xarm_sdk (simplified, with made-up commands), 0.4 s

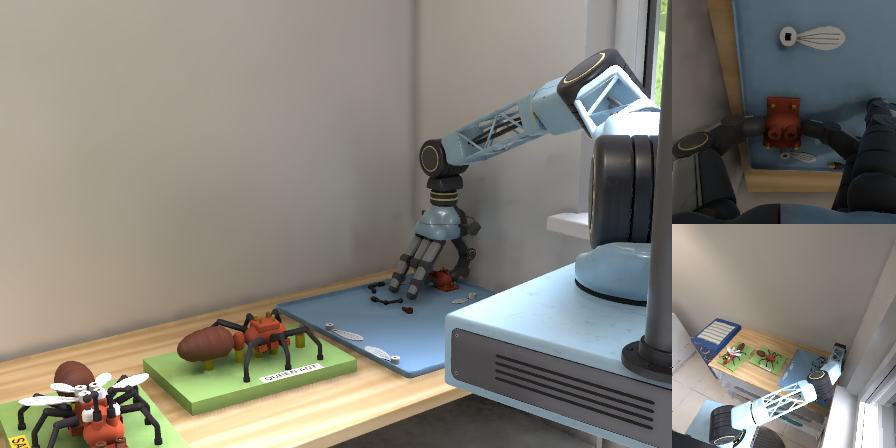R 760 -525 796, 0 1 -100, 18 98 1, 41, tips 0 -35 158, 30 111 168, 0 30 159, -30 110 168. Camera -353 921 1361, 69 -69 -23, -71 -70 -2
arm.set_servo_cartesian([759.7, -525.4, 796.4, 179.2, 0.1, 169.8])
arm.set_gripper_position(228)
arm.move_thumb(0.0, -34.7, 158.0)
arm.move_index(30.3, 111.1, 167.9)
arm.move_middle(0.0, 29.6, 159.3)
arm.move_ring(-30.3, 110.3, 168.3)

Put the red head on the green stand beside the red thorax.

arm.set_servo_cartesian([760.5, -508.9, 818.4, 179.1, 0.1, 170.3])
arm.set_gripper_position(140)
arm.move_thumb(0.0, -19.4, 151.6)
arm.move_index(30.3, 106.1, 170.8)
arm.move_middle(0.0, 6.7, 149.5)
arm.move_ring(-30.3, 103.1, 172.6)
